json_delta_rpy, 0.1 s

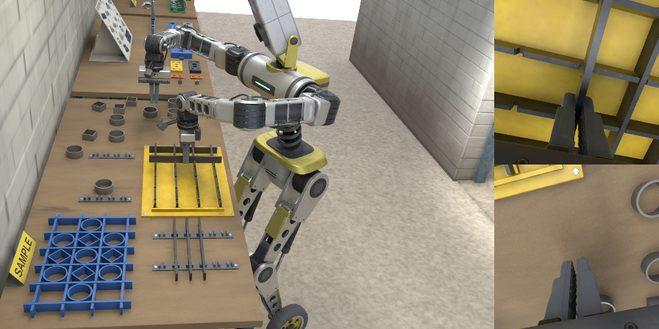R 325 -345 152, 0 0 -100, 87 -49 0, 4. L 364 -59 60, 0 0 -100, -49 -87 0, 6. Base. Camera 1223 1248 975, -56 -65 -51, -79 61 10

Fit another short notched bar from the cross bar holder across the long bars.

{"right": {"grip": 0.06}, "left": {"position": {"x": 0.2, "y": 0.3, "z": -2.2}, "grip": 0.00}}
